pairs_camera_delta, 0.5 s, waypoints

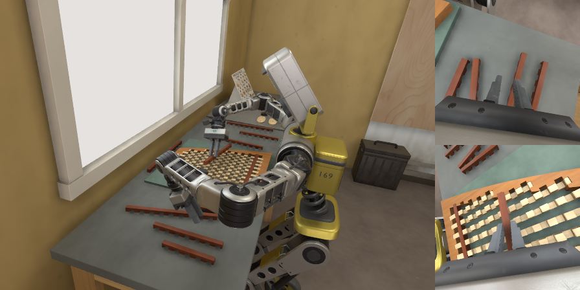R -20 44 1293, -16 98 -16, -88 -6 48, 15. L -64 233 903, 42 86 29, -22 41 -89, 25. Base. Camera 670, 8 -90 -42

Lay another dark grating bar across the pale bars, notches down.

R: position x=-12 y=+26 z=-24 rotation rx=-0.5 ry=-8.9 rz=-5.6 grip=-15 | L: position x=-14 y=+17 z=-20 rotation rx=-0.9 ry=+4.2 rz=+2.4 | base forward=+0 left=+0 turn_left=+0.0
